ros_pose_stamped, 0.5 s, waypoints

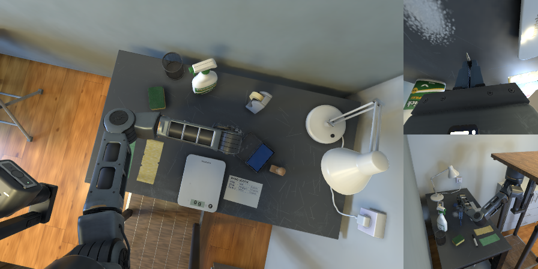R 704 -184 40, 15 35 -93, -95 31 -3, 8. Camera 616 -177 1000, 8 1 -100, 21 -98 0
pose: {position: {x: 0.7039, y: -0.1843, z: 0.0395}, orientation: {x: -0.580, y: 0.791, z: 0.101, w: 0.165}}
gripper: {position: 0.0085}

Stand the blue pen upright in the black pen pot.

pose: {position: {x: 0.7319, y: -0.1116, z: 0.1328}, orientation: {x: -0.717, y: 0.688, z: -0.101, w: 0.042}}
gripper: {position: 0.0063}
